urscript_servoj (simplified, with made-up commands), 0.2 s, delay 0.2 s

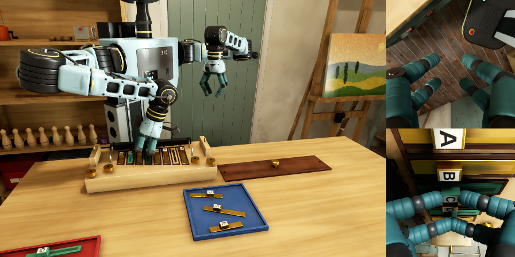R joints 101 61 -114 129 93 -97 106, 311 -266 58, -26 -28 -92, 77 -64 -2, 13, tips 19 -14 107, 19 15 108, -19 5 106, -19 -4 106. L joints 91 43 -73 129 -78 103 -76, 331 110 191, 0 0 -100, -96 -27 0, 26, tips 19 21 131, 19 -21 131, -19 -21 131, -19 20 131. Torso joints 634. Base. Camera 863 -678 442, -58 71 -40, 78 63 1
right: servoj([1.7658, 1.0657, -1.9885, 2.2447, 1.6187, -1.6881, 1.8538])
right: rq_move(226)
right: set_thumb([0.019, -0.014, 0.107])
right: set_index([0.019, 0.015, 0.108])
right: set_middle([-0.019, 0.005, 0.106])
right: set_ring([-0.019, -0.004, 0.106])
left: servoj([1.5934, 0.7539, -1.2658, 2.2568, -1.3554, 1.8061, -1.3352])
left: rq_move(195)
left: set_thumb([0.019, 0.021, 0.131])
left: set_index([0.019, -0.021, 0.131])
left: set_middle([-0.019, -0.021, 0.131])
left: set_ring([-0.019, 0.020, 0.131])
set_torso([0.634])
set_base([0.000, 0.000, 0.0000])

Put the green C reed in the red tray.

right: servoj([1.7809, 1.0617, -1.9997, 2.2761, 1.6178, -1.6766, 1.8895])
right: rq_move(255)
right: set_thumb([0.019, 0.001, 0.094])
right: set_index([0.019, -0.007, 0.084])
right: set_middle([-0.019, -0.015, 0.084])
right: set_ring([-0.019, 0.016, 0.084])
left: servoj([1.5869, 0.7576, -1.2716, 2.2636, -1.3649, 1.7998, -1.3345])
left: set_thumb([0.019, 0.022, 0.131])
left: set_middle([-0.019, -0.020, 0.130])
set_torso([0.637])
set_base([0.000, 0.000, 0.0004])
